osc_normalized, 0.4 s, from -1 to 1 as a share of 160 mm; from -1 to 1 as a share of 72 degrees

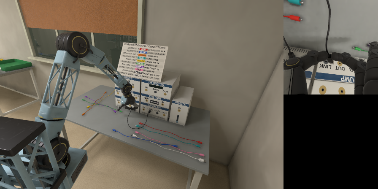R 689 -250 96, 34 -6 -94, 12 99 -3, 6, tips 0 -19 160, 30 108 171, 0 11 160, -30 94 177. Base. Camera -340 -492 774, 88 13 -45, 16 -99 4

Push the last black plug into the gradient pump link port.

[0.204, -0.133, -0.223, -0.003, 0.002, 0.002, 1.00, 0.000, 0.000, 0.000, 0.000, 0.000, 0.000, 0.000, 0.000, 0.000, 0.000, 0.000, 0.000, 0.000, 0.000, 0.000]
